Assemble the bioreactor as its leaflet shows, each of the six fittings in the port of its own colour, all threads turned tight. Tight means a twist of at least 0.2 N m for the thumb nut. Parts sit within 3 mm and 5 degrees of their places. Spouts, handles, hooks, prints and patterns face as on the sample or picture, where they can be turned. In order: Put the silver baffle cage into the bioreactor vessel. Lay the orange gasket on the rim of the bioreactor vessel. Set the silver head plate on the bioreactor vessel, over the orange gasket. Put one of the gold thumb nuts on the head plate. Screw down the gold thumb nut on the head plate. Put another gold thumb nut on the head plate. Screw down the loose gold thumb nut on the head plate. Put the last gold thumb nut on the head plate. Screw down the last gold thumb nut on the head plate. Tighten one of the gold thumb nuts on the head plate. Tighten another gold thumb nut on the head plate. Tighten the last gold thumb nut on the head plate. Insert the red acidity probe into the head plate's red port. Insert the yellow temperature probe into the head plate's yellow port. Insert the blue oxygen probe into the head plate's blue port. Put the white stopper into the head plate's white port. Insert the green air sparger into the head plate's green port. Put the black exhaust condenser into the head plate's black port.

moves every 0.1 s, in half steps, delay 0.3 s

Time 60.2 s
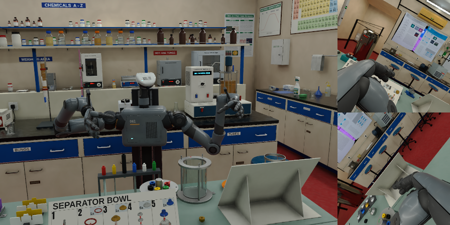C511 R423578586591523465459535416096t517487622i529606624m506607625r482607621e340607679 L578577637432534435436515575096t517513622i529394624m506393625r482393621e572650714

hold
R500498500 L500498500
R500492500e500492500 L500492500e500492500
R500484500e500482500 L500482500e500482500
R500474500e500474500 L500474500e499474502
R499468502e500468500 L499468502e499468502
R500460500e500460500 L499460502e500462500
R500454500e501456498 L500454500e504456498
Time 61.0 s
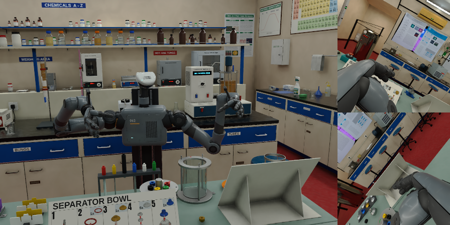C511 R423576586591523465459535416096t517487622i529606624m506607625r482607621e340604679 L578574637432534435436515576096t517513622i529394624m506393625r482393621e573646714

R500448500e501456496 L500450500e505452497
R500452500e501456498 L500452500e504454498
R500458500e500458500 L502456501e500458500
R500460500e499460502 L500460500e499460502
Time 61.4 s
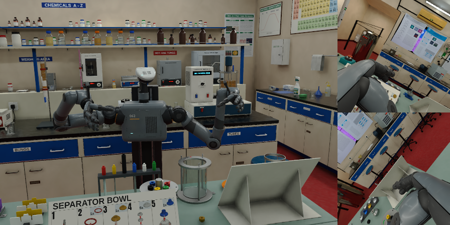C511 R423566586591523465459535416096t517487622i529606624m506607625r482607621e340595678 L578565637432535435436515575096t517513622i529394624m506393625r482393621e573637713

R500460500e500460500 L500460500e499460502
R500458500e500458500 L500458500e500460500
R500460500e499460502 L500460500e498460499
R499458502e500458500 L500458500e498460499
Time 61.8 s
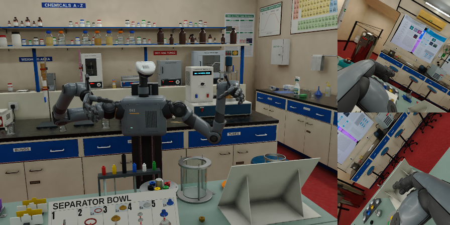C511 R423557586591523465459535416096t517487622i529606624m506607625r482607621e340585678 L578555637432535435436515576096t517513622i529394624m506393625r482393621e573628713

R499456502e500458500 L500456500e500458500
R502458501e500458500 L500458500e500458500
R502456501e500458500 L500458500e500458500
R500458500e500458500 L500460500e499458502
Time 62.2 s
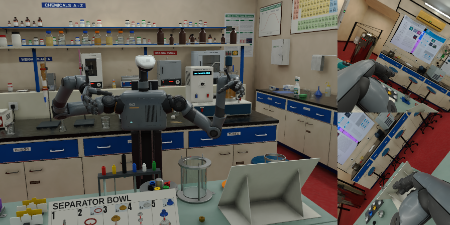C511 R423548586591523465459535416096t517487622i529606624m506607625r482607621e340576678 L578546637432534435436515575096t517513622i529394624m506393625r482393621e573619713

R500456500e500456500 L500456500e500456500
R500460500e499458502 L499458502e499458502
R500458500e500456500 L499458502e500458500
R500460500e500458500 L500460500e500460500
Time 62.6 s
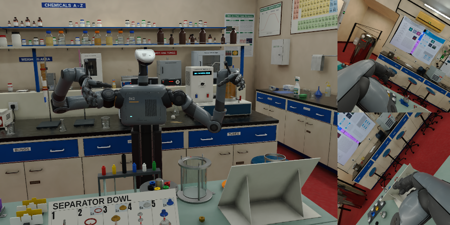C511 R423539586591524465459535416096t517487622i529606624m506607625r482607621e340567678 L578537637432535435436515576096t517513622i529394624m506393625r482393621e573609713

R500458500e500460500 L500458500e501458498
R500460500e500460500 L500460500e500460500
R500460500e500460500 L500460500e500460500
R499460502e500460500 L500460500e500460500
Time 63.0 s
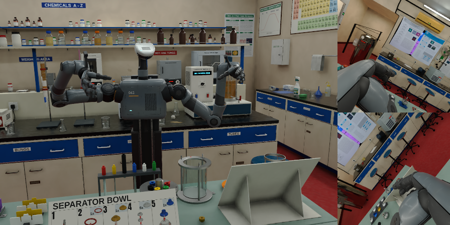C511 R423530586591523465459535416096t517487622i529606624m506607625r482607621e340558678 L578528637432535435436515575096t517513622i529394624m506393625r482393621e573601713

R499460502e500460500 L500460500e500460500
R500462500e500462500 L500462500e499462502
R500460500e500460500 L500460500e499460502
R500458500e500458500 L500458500e500458500
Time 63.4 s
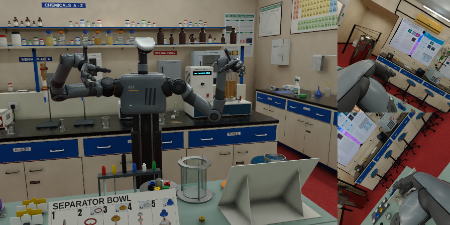C511 R423521586591523465459535416096t517487622i529606624m506607625r482607621e340549678 L578519637432535435436515575096t517513622i529394624m506393625r482393621e573592713

R500458500e500458500 L500458500e500458500
R500458500e500458500 L500458503e500458500
R500462500e499460502 L500462503e497462500
R500468500e499464504 L500468500e493468502
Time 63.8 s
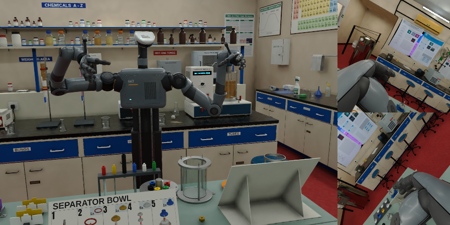C511 R423512586591523465459535416096t517487622i529606624m506607625r482607621e340541678 L578511637432535435436515576096t517513622i529394624m506393625r482393621e573583713

R500476500e499470504 L500476500e493474502
R500486500e499482502 L500486500e496484502
hold
hold
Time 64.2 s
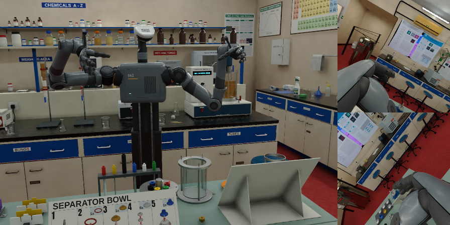C511 R423505586591523465459535416096t517487622i529606624m506607625r482607621e340534679 L578504638432534435436515575096t517513622i529394624m506393625r482393621e573577713

hold
hold
hold
B500500501
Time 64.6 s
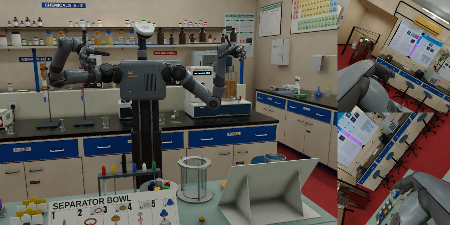C511 R423504586591524465459535416096t517487622i529606624m506607625r482607621e340532679 L578502637432535435436515575096t517513622i529394624m506393625r482393621e572575714

B503500507
B508500518
R503500497 B513500533
L504502495 B518501546
B522501557
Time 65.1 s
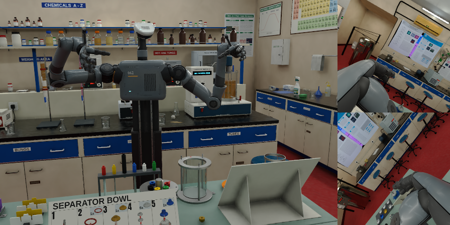C511 R424503585591523466459535416096t517487622i529606624m506607625r482607621e340532678 L579502638432534435436516575096t517513622i529394624m506393625r482393621e572575714

R508500496 B526502565
L504500501 B529502570
B531502574
B531502575
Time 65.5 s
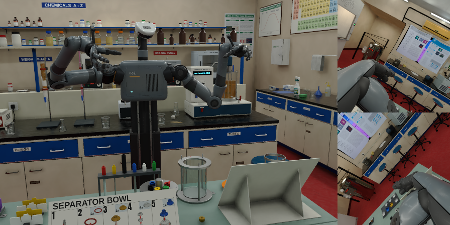C511 R447503573595523480472535411096t517487622i529606623m506607625r482607621e353532648 L592502648443535426425516565096t517513622i529394624m506393625r482393621e575575724

B531502577
B530502574
B528502567
B524502559
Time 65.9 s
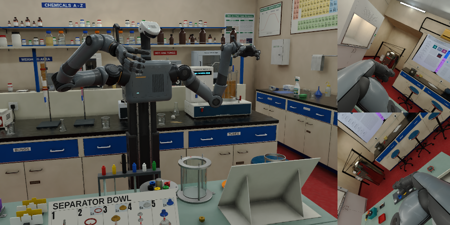C511 R485503561597523501493535407096t517487622i529606623m506607625r482607621e377532612 L609502666461535415413515547096t517513622i529394624m506393625r482393621e576575737

B520501550
R495498503 L496498502 B516501538
B511501526
R493498499 L496498499 B506501513
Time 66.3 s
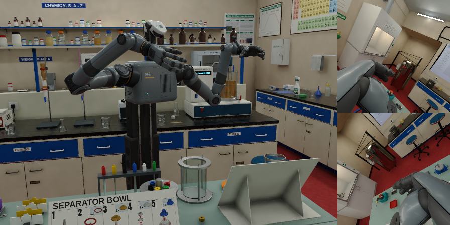C511 R520504557595524521511535407096t517487622i529606623m506607625r482607621e401532588 L621502686478535409405515528096t517513622i529394624m506393625r482393621e574575747

R493498499 L496498499
hold
hold
hold
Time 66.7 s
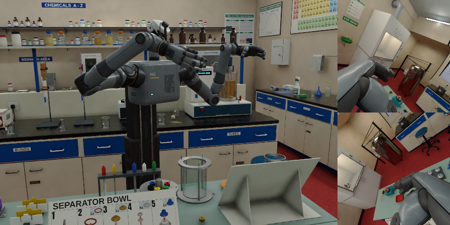C511 R532503558593524527518535408096t517487622i529606623m506607625r482607621e409532582 L625502692484535407404515522096t517513622i529394624m506393625r482393621e573575750

hold
B500500500
hold
Lr501511502
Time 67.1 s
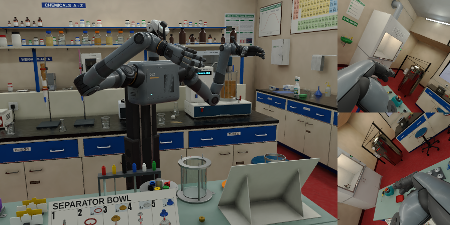C511 R530503558594523526517535408096t517487622i529606623m506607625r482607621e408532583 L624502692484534407404516522096t517513622i529394624m506393625r482393621e573575749

Lr504542495
Lr505563468
Lr504551450
Lr501524457
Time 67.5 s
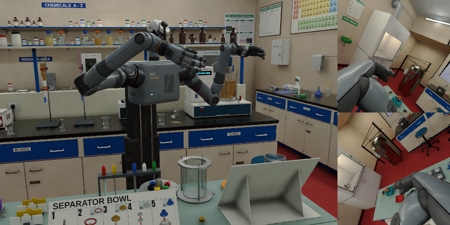C511 R531503558594524526517535408096t517487622i529606623m506607625r482607621e408532583 L624502692484534408404515522096t517513622i529394624m506393625r482395622e573575749

hold
Lr500501493
Lr500499495
R498488496 L501506493501502498500t500494502i499506501m500506500
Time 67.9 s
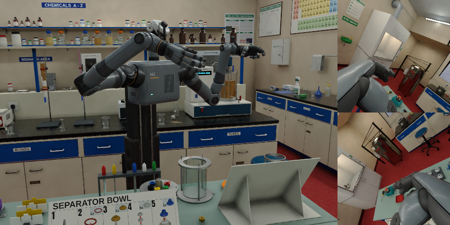C511 R531503558594523526517535408096t517487622i529606623m506607625r482607621e408532583 L624502692484534407404515522096t517513622i529394624m506393625r487461574e573575749

R499468489 L506516484504502495500t500489502i499511501m500512500
R497448472 L509540474508504491500t500488502i499512501m500512500
R495436452 L512568466510508488500t500489500i499512500m500512500
R494432438 L513586462514510486500t500491499i499512500m500512500
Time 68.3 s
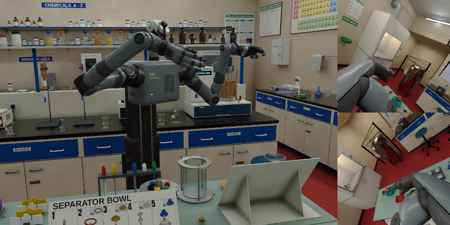C511 R531502557594523526517535408096t517487622i529606623m506607625r482607621e409532582 L624502692484535408404516523096t517512622i529396624m506394625r487460568e573575749

R492436431 L512592460516512484500t500491500i499511500m500512500
R491452438 L510594462515512481500t500489500i499511500m500512500
R494474454498502499500 L511594465517512480500t500488500i499512500m500512500
R496490473 L511594465519512480500t500490500i499512500m500512500
